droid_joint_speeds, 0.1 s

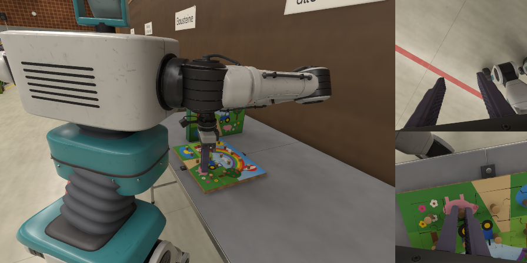R joints 89 52 -114 137 -109 74 -28, 289 -191 27, 0 0 -100, 90 43 0, 12. L joints 93 87 -93 132 90 -90 -142, 313 354 128, 0 0 -100, -12 -99 0, 58. Torso joints 322. Base. Camera -330 -347 458, 88 27 -40, 31 -95 4

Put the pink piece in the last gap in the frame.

[0.02, -0.03, 0.03, 0.00, 0.05, 0.02, 0.02, 0.77, 0.00, 0.00, 0.00, 0.00, 0.00, 0.00, 0.00, 0.55, 0.000, 0.000, 0.000, 0.00]
